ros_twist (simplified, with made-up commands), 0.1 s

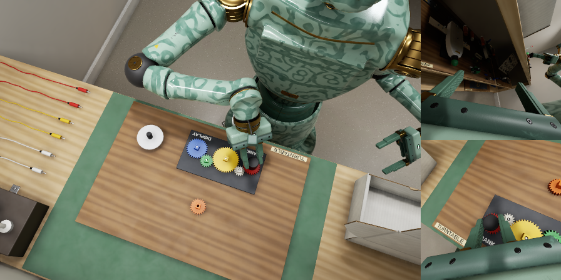R 461 -40 866, 44 38 -82, 65 -76 0, 31. L 233 366 709, 71 -66 -24, -30 -60 74, 110. Base. Camera 764 -58 1739, -34 -12 -93, -37 93 1

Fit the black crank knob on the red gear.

right_twist: {linear: {x: 0.000, y: 0.000, z: 0.000}, angular: {x: 0.00, y: 0.00, z: 0.00}}
right_gripper: {position: 0.000}
left_twist: {linear: {x: 0.000, y: 0.000, z: 0.000}, angular: {x: 0.00, y: 0.00, z: 0.00}}
left_gripper: {position: 0.110}
cmd_vel: {linear: {x: 0.000, y: 0.000}, angular: {z: 0.00}}
